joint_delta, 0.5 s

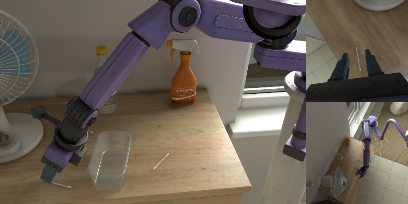R joints -23 -44 67 66 -39 32 -103, 411 540 51, 44 17 -88, 36 -93 0, 40. Camera -112 820 624, 51 -64 -57, -78 -62 0

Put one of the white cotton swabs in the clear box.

R493508548474476483528484
